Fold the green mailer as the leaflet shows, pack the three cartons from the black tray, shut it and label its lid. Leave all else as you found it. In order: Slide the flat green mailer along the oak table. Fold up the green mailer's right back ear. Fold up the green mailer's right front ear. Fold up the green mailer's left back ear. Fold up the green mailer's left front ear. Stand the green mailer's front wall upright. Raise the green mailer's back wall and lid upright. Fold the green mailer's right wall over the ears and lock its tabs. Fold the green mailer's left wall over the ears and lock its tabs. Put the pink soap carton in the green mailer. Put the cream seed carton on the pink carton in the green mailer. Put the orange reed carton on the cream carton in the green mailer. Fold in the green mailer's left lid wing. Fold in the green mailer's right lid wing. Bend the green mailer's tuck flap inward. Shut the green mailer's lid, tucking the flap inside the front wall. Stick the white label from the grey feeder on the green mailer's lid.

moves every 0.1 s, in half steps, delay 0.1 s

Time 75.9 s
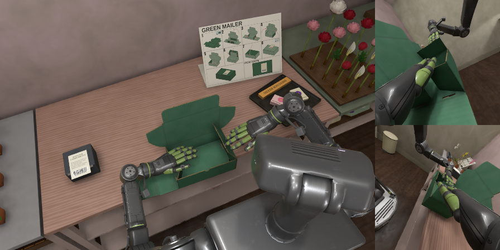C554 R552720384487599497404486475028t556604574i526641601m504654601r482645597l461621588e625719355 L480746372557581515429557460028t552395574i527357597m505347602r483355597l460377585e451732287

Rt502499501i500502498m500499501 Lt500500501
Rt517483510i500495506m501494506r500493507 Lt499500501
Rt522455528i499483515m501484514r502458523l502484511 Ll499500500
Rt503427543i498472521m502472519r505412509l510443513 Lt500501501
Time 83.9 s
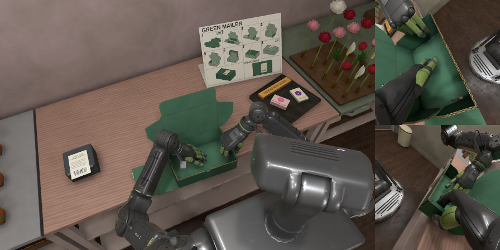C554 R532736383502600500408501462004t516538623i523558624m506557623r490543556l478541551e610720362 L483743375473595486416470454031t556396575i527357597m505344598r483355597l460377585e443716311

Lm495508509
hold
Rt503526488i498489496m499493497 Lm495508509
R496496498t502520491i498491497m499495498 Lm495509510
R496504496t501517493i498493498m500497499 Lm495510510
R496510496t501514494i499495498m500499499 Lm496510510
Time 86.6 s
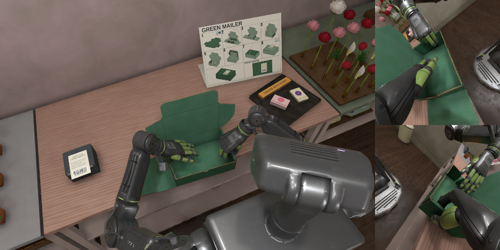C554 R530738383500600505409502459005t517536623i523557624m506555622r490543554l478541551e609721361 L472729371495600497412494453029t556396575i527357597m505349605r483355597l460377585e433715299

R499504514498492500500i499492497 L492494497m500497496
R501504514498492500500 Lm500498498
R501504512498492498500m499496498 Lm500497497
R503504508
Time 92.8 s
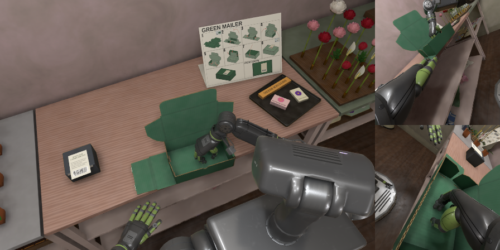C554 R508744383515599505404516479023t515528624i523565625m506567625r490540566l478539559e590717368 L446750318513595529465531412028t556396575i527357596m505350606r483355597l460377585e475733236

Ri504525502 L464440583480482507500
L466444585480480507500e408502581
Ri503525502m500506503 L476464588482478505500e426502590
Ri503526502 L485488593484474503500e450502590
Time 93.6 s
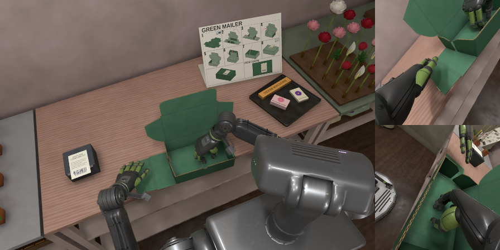C554 R508743384515599504404516479024t515528624i524565625m506567625r490540566l478539559e590717368 L437741357501600504499504400028t556396575i527357596m505350606r483355597l460377585e453735274

R504518502 L505538564492480501500
R504510502 L506544528496490500500
R502504500m500503502 L504542502
R502498498i502520500m500501501 L505536488
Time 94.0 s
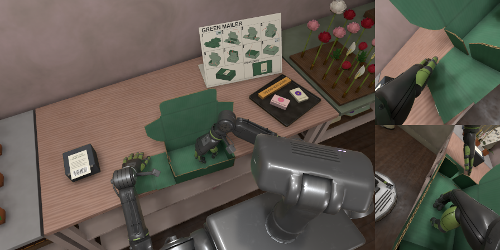C554 R509743384516599504404517479029t515528624i525572627m506570628r490540566l478539559e590717369 L438749368501600498512498401028t556396575i527357596m505350606r483355597l460377585e456736280

R500498496i502515499m500499499 L506520477m500498498
Ri501507499m500496497 L512512467m500499498
R502500498i500499499 L513506463m500503503
Ri500495500m500497498 L513504461i500501501m500503503
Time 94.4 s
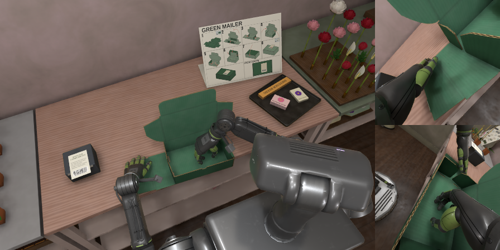C554 R508742384517598504404518479034t515528624i526585627m506568626r490540566l478539559e589716369 L440752362500600500512500401031t556396575i527356596m504345600r483355597l460377585e458737273

Ri499491500 L513504461i500500501m500504504
Ri499489500m500499500 L513504461m500501500
R502502498i498489499 L511500465m500504503
R502506498i499490499 L510494471i500500499m500504503
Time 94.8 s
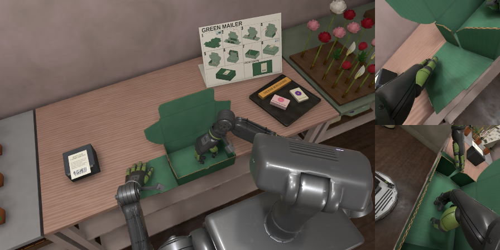C554 R509742384518598504404518479028t515528624i525575627m506566625r490540566l478539559e590716369 L442752356500600501512501401030t556396575i527356597m504346602r483355597l460377585e460738266

R502512500i499493499 L507480485i500501500m500501498
R502520500i499495499 L504468496m500498495
R506524500 L501470490502506498500
R510526501 L500480474508514499500m500499499
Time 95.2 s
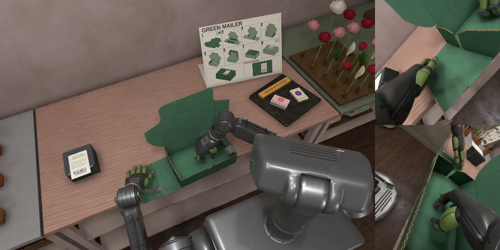C554 R507744383516599504404517479022t515528624i524565624m506565625r490540566l478539559e590717368 L442747353501600500512500401029t556396575i527357597m504348601r483355597l460377585e458737266

R512526503 L501494456514522497500m500500501e509496437
Ri500502502m500503501 L504504442518526497500m500500502
Rm500504501 L503510434520528497500m500501502
Ri500503503m500505502 L501510434520530497500m500500501
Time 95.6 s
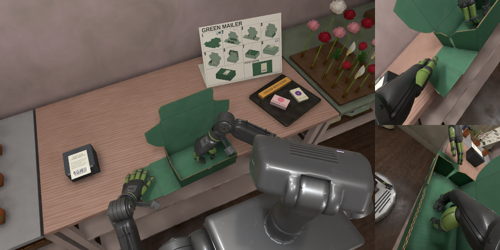C554 R507744383515599504404516479021t515528624i523563624m506564624r490540566l478539559e590717368 L442747342503599511495511401030t556396575i527357597m504346601r483355597l460377585e461735248

Ri501504503 L499510436520530497500
Ri501505503m500504502 L499512436520530497500e527476432
Ri501506502 L501512436520530497500e528478444
L502510440518528497500e523480454
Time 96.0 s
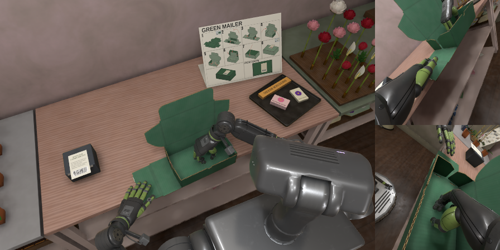C554 R507744383515599504403515479022t515528624i523563625m506566625r490540566l478539559e590717368 L442749326511596527470529409030t556396575i527357597m504346602r483355597l460377585e467729233

Ri501507501m501503501 L501506462510518499500
hold
Ri501508502 L500500504500502500500
hold
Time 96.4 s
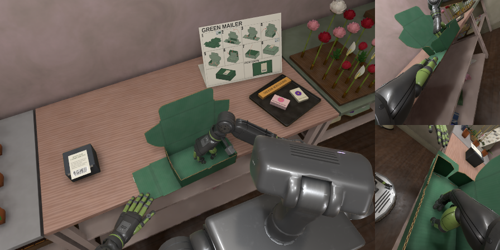C554 R507744383515599504403515479023t515528624i524564625m507567625r490540566l478539559e590717368 L442750321513594531463534413030t556396575i527357597m504346602r483355597l460377585e468727229

Ri501508502
Ri501509502 L504502500
L524520476504502498500
L545540455510506495500
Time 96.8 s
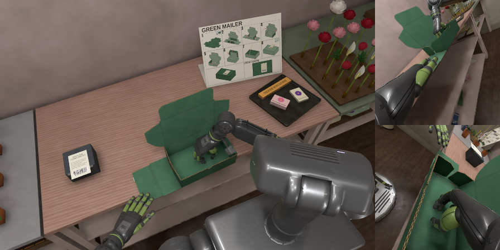C554 R507744383515599504404515479023t515528624i524564625m507567625r490540566l478539559e590717368 L444752319514594532463535414030t556396575i527357597m504346602r483355597l460377585e472727227

Ri501510502 L540560465514504495500
L518574493514500495500
R510528503i501510502 L500570524510500495500
Rm500501501 L489554545506500496500
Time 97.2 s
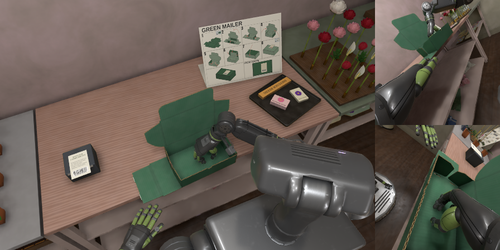C554 R507744383515599504403515479023t515528624i524565625m507568625r490540566l478539559e590717368 L449766316518590541463545419030t556396575i527357597m504346602r483355597l460377585e481729228

Rm500501502 L486530555
Ri501511503 L488504557
Rm499501502 L493478541
Ri501512503 L499456518
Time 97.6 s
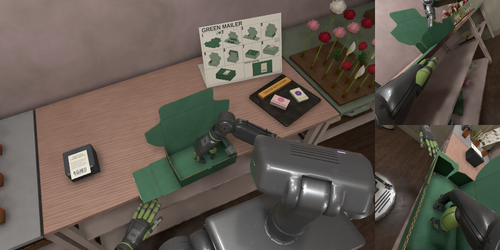C554 R507744383515599504404515479022t515528624i523564625m506567625r490540566l478539559e590717368 L447768327519589541463546419030t556396575i527357597m504346602r483355597l460377585e476733235

L501442508498502502500
Ri502513502 L500434506494504502500m500500499e476494496
Ri502513502 L503426510488506505500e462492499
Ri502514502m500501501 L507420514484510507500e444486502
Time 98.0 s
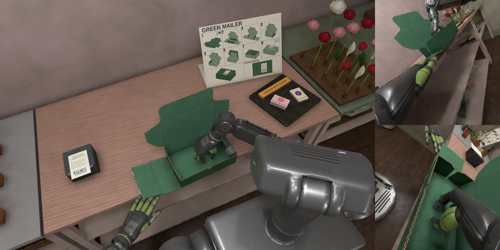C554 R507744383515599504404515479023t515528624i523564625m506567625r490540566l478539559e590717368 L447757327519590538461543418029t556396575i527357597m504348604r483355597l460377585e471731234

L513420517483514509500i500499500m500499499e429484511
Ri502514502 L520422521481516509500
Ri502515502 L524424526481518511500m501500500
Rm501501501 L527430534481522511500i500500499m500499499
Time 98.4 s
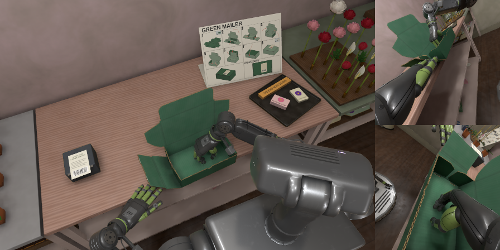C554 R507744383515599504404516479023t515528624i523565625m506567625r490540566l478539559e590717368 L450740330514596523449528418029t556396575i527358599m504347602r483355597l460377585e453727239

L527440542483526511500i500498497m500499499
Ri502515503 L524452548485528509500m500499500
Rm500501502 L520464551490532507500i500499498m501499499
Ri502516503 L514474549494534504500m501498498
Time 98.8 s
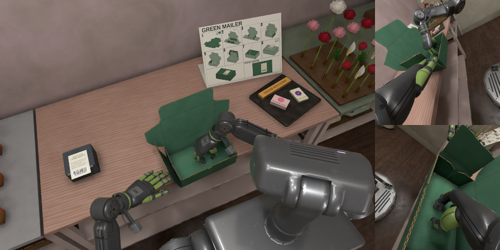C554 R507744383515599504404516479023t515528624i524565625m507567625r490540566l478539559e590717368 L455728338509599509432512428029t556396575i527356596m504348604r483355597l460377585e433720257

L515476547498530502500i500500501
L519476547502526498500
L523474544504524496500m500498497
Ri502517502 L525474542504522496500i500500499
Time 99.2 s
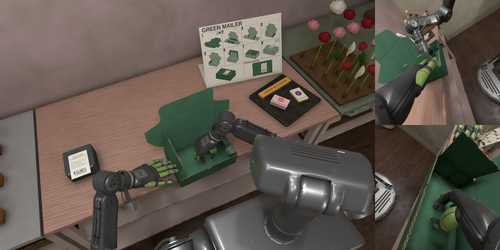C554 R507744383515599504404516479023t515528624i524565625m506567625r490540566l478539559e590717368 L459722348510599506416512447030t556396575i527356597m504347603r483355597l460377585e429717274

Rm500501501 L518484529502514498500i500501500
hold
Li500501500
Ri502518503 L500500502500500500500i500501500
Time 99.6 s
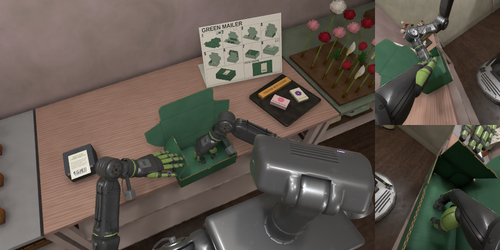C554 R508744383515599504404516478023t515528624i524565625m506567625r490540566l478539559e590717368 L462720352511599506413513452028t556396575i526360601m504346601r483355597l460377585e429716279

Li500497496
Lm500500501
Lt509506503i500499499m500502503r500501501
Rm500500501 Lt522530518i499511510m501512511r500520516l501506506
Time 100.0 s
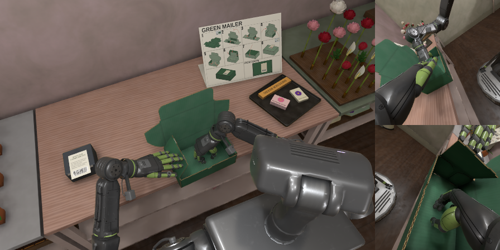C554 R508743383515599504404516479023t515528624i524565625m506567626r490540566l478539559e590717368 L462720352512599506413513452028t556396575i526360601m504346602r483355597l460377585e429716279

Ri502519502 Lt516560537i498525519m501529519r503566522l505534519
L502500502t485584545i498526518m502532518r506597491l514572506
Lt447588533m501529512r507582457l517576473
Lt448561515i499513506m501518506r504541452l510548459
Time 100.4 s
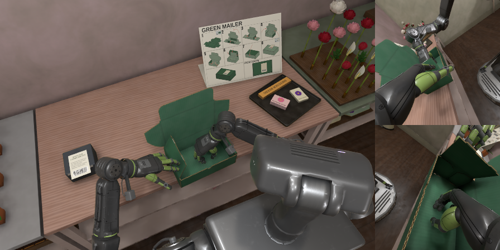C554 R508743383515599504404516479023t515528624i524566625m506567626r490540566l478539559e590717368 L462720352512599506413513452080t555478623i524387621m506380622r489452597l472447594e429716279

Lt463529502i500507503m500517503
Lt484513497m500513502r501501492l504501491
Lm500510500r500500495l502500495
Ri502520502 Lt496505498m500503500r500499495
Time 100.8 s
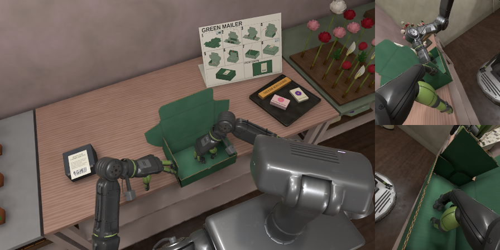C554 R508743383515599504404516478023t515528624i524566625m506567626r490540566l478539559e590717368 L462720352512599506413513452096t518509624i524394624m506397626r490461570l478461563e429716279

Rm500499500 Lm500497500
Lm500494500
Lt499500500
hold
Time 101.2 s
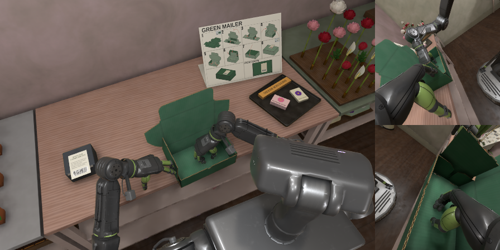C554 R508743383515599504404516479023t515528624i524566625m506566626r490540566l478539559e590717368 L462720352511599506413513452096t515513623i524394624m506395626r490460566l479461559e429716279

Ri502520502 Lm500498499
Rm500501500 Lm500498499
hold
Lm501498500
hold
Lm501498500
Lt500496502i500502501m500501500
L502494506t500493502m500502500
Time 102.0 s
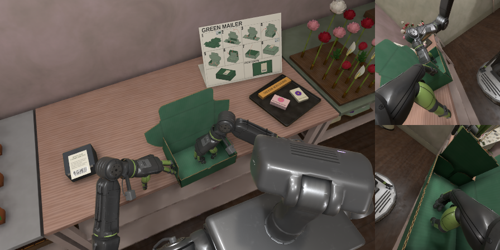C554 R508744383515599504404516479023t515528624i524566625m506566625r490540566l478539559e590717368 L462719352511599506413513452096t515511623i524395625m507394625r490460566l479461559e429716279

L503488510498502502500t500487503i500504501m500505500r500500498l500500499
Ri502520503 L503484514496504504500t500478503i499508502m500509501r500500497l500500497
L505482514498504504500t501470502i499513503m499513501
L515488517498504502500t501471499i499513503m499513501r500500497l501500497
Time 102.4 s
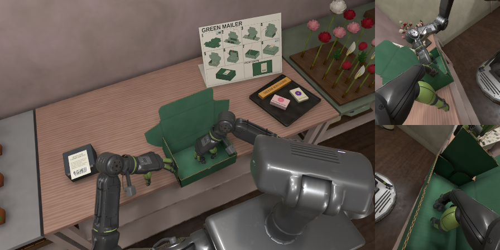C554 R508743383515599504404516479023t515528624i524566625m506566625r490540566l478539559e590717368 L462717353509599505412510454071t515489627i523403627m507404626r490460563l479461557e428714284

L528496522498502502500t502475495i499513502m500512499r500500497l501499498
L538502525t500516498i501498498m500503499r500500499l501500500e517510535
L546504527500500502500t499517499i501506497m500506499r500501503l500500502e521512537
L544510527498500502500t499525500i501496497m500495499e520510533
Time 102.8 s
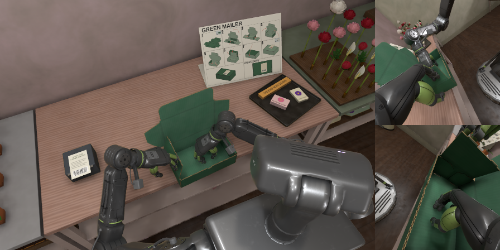C554 R508743383515599504404516479023t515528624i524566626m506567625r490540566l478539559e590717368 L470716358508600504411509455056t516485625i523412627m506416625r491460562l479460556e431716291

L540516525498500502500t499510499i500500498m500496499
Ri503520502 L534522522m500493500r500500502l500500502
L525530518500500502500t500499500i500498500m500499501r499499502
L521534516m500501501
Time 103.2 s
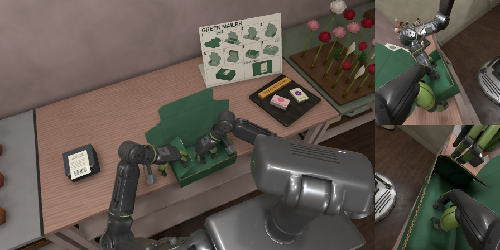C554 R508743384515599504404515479023t515528624i524566626m506567625r490540566l478539559e590717368 L477721362506600503411507455066t515494624i523415625m506413625r490461566l479461559e434718295

L517534517498500502500t500497500i501501500m500502500
Ri502520501 L513532515498502504500t500495500i500503500m500502500
L507530512498502504500t501483499i500510500m500506500r500500497l500500498
L505528508498502504500t502473496i499515499m500512498
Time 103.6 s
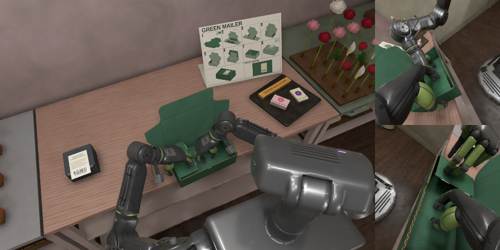C554 R508743384515599504404515479024t515528624i524567625m506567625r490540566l478539559e590717368 L480728365504600502411505456055t515488625i524418625m506417625r490460566l479460559e437720296

L502526506t502466492i499519497m499517497l501500497
L500524506498502502500t499505501i500499500m500501501l501500500
L502524506498502502500t499506501i501498501m500498502r500500502l500501502
Ri502520503 L503524508498502502500i501494502l500500502
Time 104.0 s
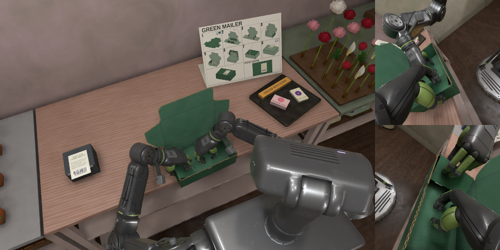C554 R508744383515599504404516479023t515528624i524567624m506566625r490540566l478539559e590717368 L480732365502600501410503457040t515480624i523425625m506425624r490460564l479461558e438721295

L496520504498502502500t499500500i500501500m500498501l500500502
L494516502498502502500t500491499i499504499m500503500
L494514500498502502500r500499499l500500499
L492510501498502502500r500499498l500500498
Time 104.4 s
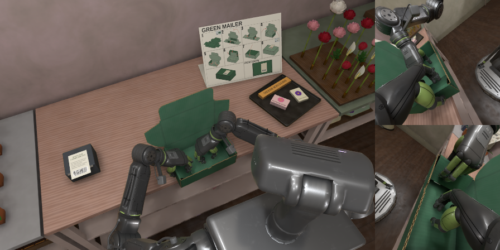C554 R508743384515599504404515479024t515528624i524567625m506567625r490540566l478539559e590717368 L479736366501600500409501458038t515478624i523426625m506425625r490460566l479461559e438721295

Ri502519503 L492508501498502502500i500504500m500503499
L494506500r500500498
Ri502519502 L494504500498502502500t500497500i500504500m500503500
L494504500t500497500i500504500m500503500
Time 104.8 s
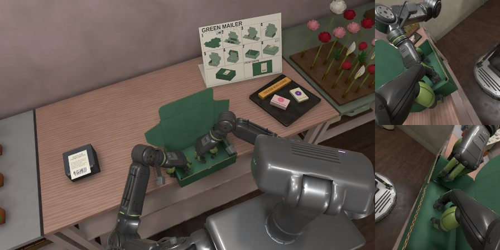C554 R508743384515599504404515479024t515528624i524567626m506567625r490540566l478539559e590717368 L478737365500600499409500460032t515474624i524428625m506427624r490460563l478461557e437721295

L494502500500502502500t500497500i500505499m500503500
L494502500500504500500t500497499i500505499m500503499
Ri502518502 L494502498500504500500t500497499i499506499m500503499
L494502498500504500500
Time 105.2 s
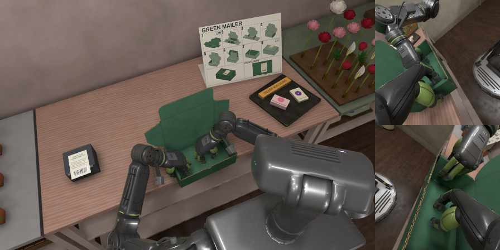C554 R508743384515599504404515479024t515528624i524567625m506567625r490540566l478539559e590717368 L478737365499600500408499462028t515472623i524429625m506429624r490459563l478461557e437721295

Lt499498500m500502500
L494502500498502500500
hold
Lt500498500i500505499m500502500
